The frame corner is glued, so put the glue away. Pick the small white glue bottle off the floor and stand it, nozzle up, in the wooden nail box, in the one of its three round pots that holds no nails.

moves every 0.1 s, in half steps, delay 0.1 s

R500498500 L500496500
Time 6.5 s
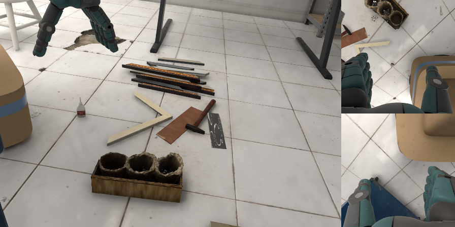C534 R322594347500600500580500560156t500404681i543593684m514593684r486593684l457593684e276530416 L445577436500600500420500440157t500597680i543407683m514407683r486407683l457407683e417512514

E490496
E464487
E432475
E407466
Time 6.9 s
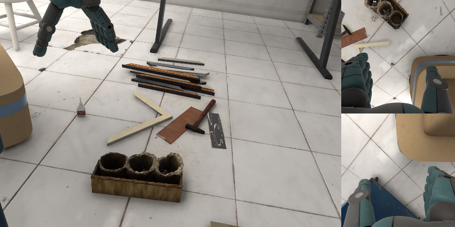C534 R322594347500600500580500560156t500404681i543593684m514593684r486593684l457593684e276530416 L446577436500600500420500440157t500597680i543407683m514407683r486407683l457407683e417512514

E399463
E413468
E443479
hold
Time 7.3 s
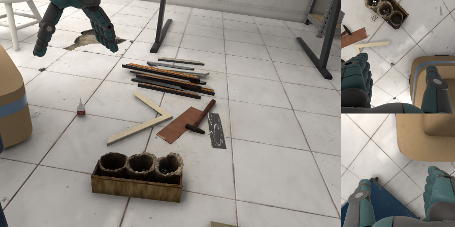C534 R322594347500600500580500560156t500404681i543593684m514593684r486593684l457593684e276530416 L446577436500600500420500440157t500597680i543407683m514407683r486407683l457407683e417512514

hold
R498498500
hold
hold
hold
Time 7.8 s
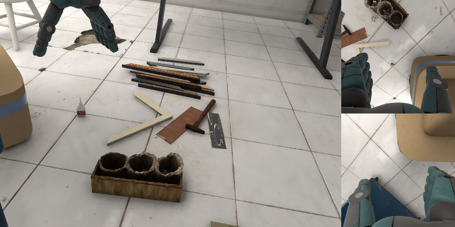C534 R322594347500600500580500560156t500404681i543593684m514593684r486593684l457593684e276530415 L446577436500600500420500440157t500597680i543407683m514407683r486407683l457407683e417512514

L493502515500498498500t500497500i500503500m500503500r500503500l500503500
L490508531502494498500t500491500i500509500m500509500r500509500l500509500
L485520545502492498500t500488500i500512500m500512500r500512500l500512500
L484530553504490498500t500489500i500512500m500512500r500512500l500512500
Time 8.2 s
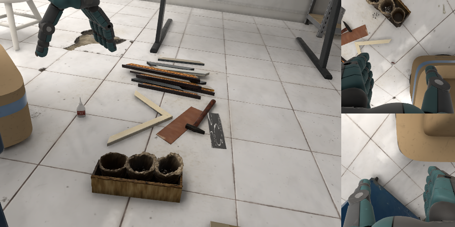C534 R322594347500600500580500560156t500404681i543593684m514593684r486593684l457593684e276530415 L444580442501600501422501437150t500590681i543414684m514414684r486414684l457414684e413510519

L482538557504488496500t500490500i500511500m500511500r500511500l500511500
L484544553504488496500t500490500i500511500m500511500r500511500l500511500
L484550551504488496500t500490500i500511500m500511500r500511500l500511500
L485552545504490496500t500490499i500511500m500511500r500511500l500511500
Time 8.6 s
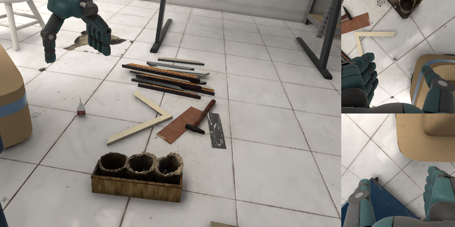C534 R322594347500600500580500560156t500404681i543593684m514593684r486593684l457593684e276530415 L441590454503600503428505431125t500578681i543428684m514428684r486428684l457428684e402508524

L485554543504490498500t500491499i500511500m500511500r500511500l500511500
L487556539504488498500t500491499i500511500m500511500r500511500l500511500
L488558535504488496500t500490500i500511500m500511500r500511500l500511500
L488560533504488496500t500489500i500511500m500511500r500511500l500511500
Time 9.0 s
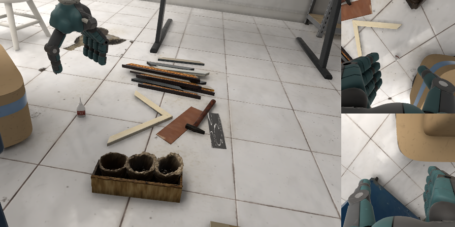C534 R322594347500600500580500560156t500404681i543593684m514593684r486593684l457593684e276530415 L438603462505600506434508425103t500569681i543440684m514440684r486440684l457440684e392511523

L490562531504488496500t500489500i500511500m500511500r500511500l500511500
L490562527504488496500t500489500i500512500m500512500r500512500l500512500
L492562523504490496500t500489500i500512500m500512500r500512500l500512500
L491562521504490496500t500489500i500512500m500512500r500512500l500512500
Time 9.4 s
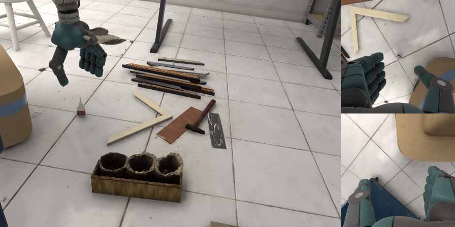C534 R322594347500600500580500560156t500404681i543593684m514593684r486593684l457593684e276530415 L436618468506599509441511420079t500558681i543453684m514453684r486453684l457453684e386515519

L491566521504488496500t500489500i500511500m500511500r500511500l500511500
L493564519504488496500t500488500i500506500m500506500r500506500l500506500
L497550510504492496500t500488500i500505500m500505500r500505500l500505500
L496532506504494498500t500498500i500502500m500502500r500502500l500502500
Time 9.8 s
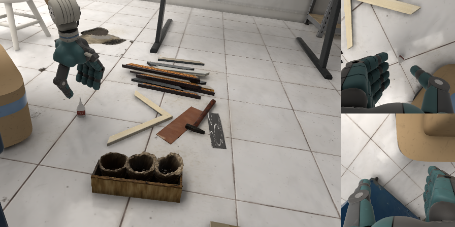C534 R322594347500600500580500560156t500404681i543593684m514593684r486593684l457593684e276530415 L435632472507599513448515416058t500546681i543463684m514463684r486463684l457463684e383520513

L498514502t500494499i500505499m500505499r500505499l500505499
Lt500497500i500501500m500501500r500501500l500501500
L500496500500500498500t500494500
Lt500497500i500500499m500500499r500500499l500500499
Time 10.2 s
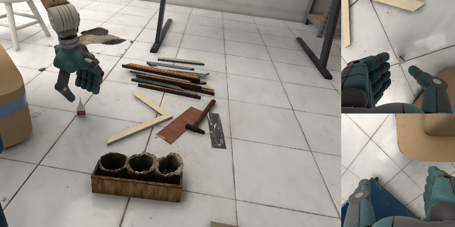C534 R322594347500600500580500560156t500404681i543593684m514593684r486593684l457593684e276530415 L435634472508599514449516415051t500542681i543465684m514465684r486465684l457465684e383521511

Lt500489498i500504499m500504499r500504499l500504499
Lt500498500i500499500m500499500r500499500l500499500
hold
hold
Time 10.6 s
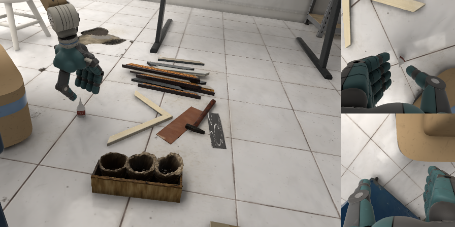C534 R322594347500600500580500560156t500404681i543593684m514593684r486593684l457593684e276530415 L435634472508599514449516415047t500538680i543465683m514465683r486465683l457465683e383521511

L498494502i500499500m500499500r500499500l500499500
hold
hold
hold
L498512498t500494500i500506500m500506500r500506500l500506500
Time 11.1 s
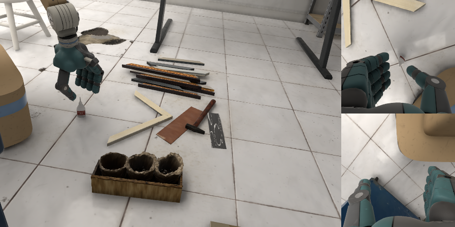C534 R322594347500600500580500560156t500404681i543593684m514593684r486593684l457593684e276530415 L435634473508599514449516415048t500538680i543465683m514465683r486465683l457465683e383521512

L496528500t500489500i500511500m500511500r500511500l500511500
L494544500t500494499i500502500m500502500r500502500l500502500
L496548500498500500500t500499500i500501500m500501500r500501500l500501500
L498538498t500496500i500504500m500504500r500504500l500504500
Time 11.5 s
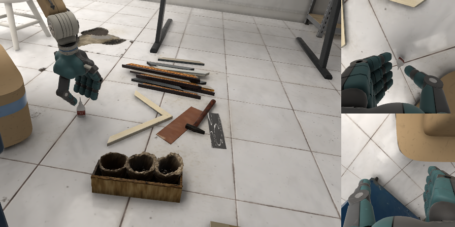C534 R322594347500600500580500560156t500404681i543593684m514593684r486593684l457593684e276530415 L434643473508599513449516415036t500532680i543470684m514470684r486470684l457470684e384524507

L498522500t500492498i500505499m500505499r500505499l500505499
L498508500t500482494i500508498m500508498r500508498l500508498
L498500500t500497500i500502500m500502500r500502500l500502500
Lt500495499i500502500m500502500r500502500l500502500
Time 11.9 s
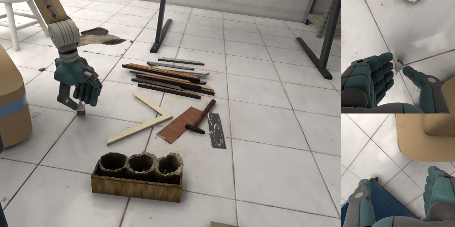C534 R322594347500600500580500560156t500404681i543593684m514593684r486593684l457593684e276530415 L434647473508599513449515415020t500522678i543477682m514477682r486477682l457477682e384525505

Lt500505503i500499501m500499501r500499501l500499501
Lt500502502i500501501m500501501r500501501l500501501
Lt500499502i500503501m500503501r500503501l500503501
Lt500497501i500504500m500504500r500504500l500504500
Lt500496500i500505500m500505500r500505500l500505500
Lt500495500i500505500m500505500r500505500l500505500
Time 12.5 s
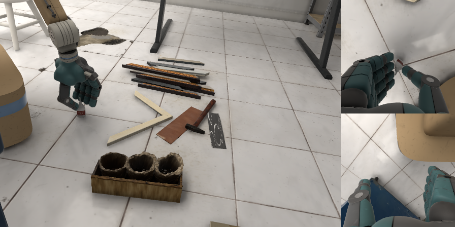C534 R322594347500600500580500560156t500404681i543593684m514593684r486593684l457593684e276530415 L434647472508599513449515415019t500523680i543479684m514479684r486479684l457479684e384525505

Lt500495500i500505500m500505500r500505500l500505500
Lt500495500i500505500m500505500r500505500l500505500
Lt500495500i500505500m500505500r500505500l500505500
Lt500495500i500505500m500505500r500505500l500505500
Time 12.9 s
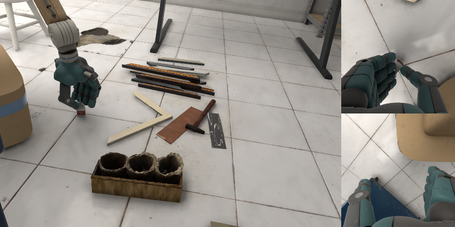C534 R322594347500600500580500560156t500404681i543593684m514593684r486593684l457593684e276530415 L434647472508599513449515415008t500519680i543485684m514485684r486485684l457485684e384525505

Lt500495500i500505500m500505500r500505500l500505500
Lt500498500i500505500m500505500r500505500l500505500
Li500501500m500501500r500501500l500501500
Lt500496498i500501499m500500499r500500499l500501499
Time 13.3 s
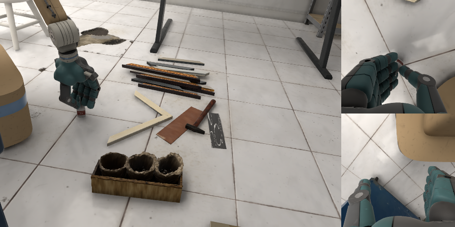C534 R322594347500600500580500560156t500404681i543593684m514593684r486593684l457593684e276530415 L434646472508599513449515415001t500516681i543489684m514489684r486489684l457489684e384525505

Lt500493497i500501499m500501499r500501499l500501499
hold
Lt500493497i500503499m500503499r500503499l500503499
hold
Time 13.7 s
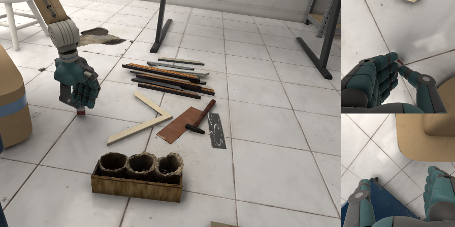C534 R322594347500600500580500560156t500404681i543593684m514593684r486593684l457593684e276530415 L434647472508599513449515415000t500515680i543489684m514489684r486489684l457489684e384525505

hold
L502476496500506500500
L507452489500514500500
L518434473500522498500
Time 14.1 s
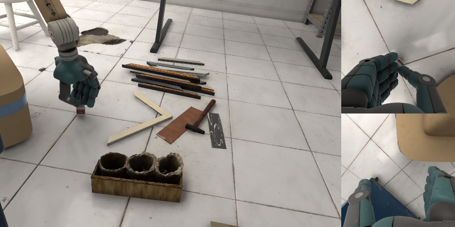C534 R322594347500600500580500560156t500404681i543593684m514593684r486593684l457593684e276530415 L435642471509599513445515418000t500514680i543489684m514489684r486489684l457489684e383523507

L529428454502526498500
L540434435502528500500
L547448423502530500500
L550462416500530500500
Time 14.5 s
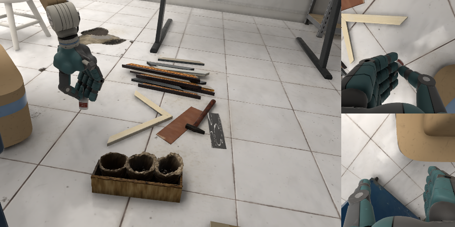C534 R322594347500600500580500560156t500404681i543593684m514593684r486593684l457593684e276530415 L442629459512599511430516431000t500514680i543489684m514489684r486489684l457489684e387524506

L552470412500530500500
L552476414500528498500
L552480412500528498500
L550486412500528498500
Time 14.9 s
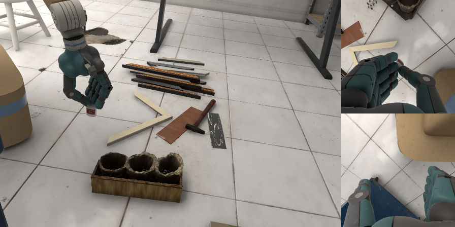C534 R322594347500600500580500560156t500404681i543593684m514593684r486593684l457593684e276530416 L454624439515599508416517448000t500514680i543489684m514489684r486489684l457489684e396529494

L550490412500530498500
L552492412500530498500
L554494410500528498500
L552496412500528498500
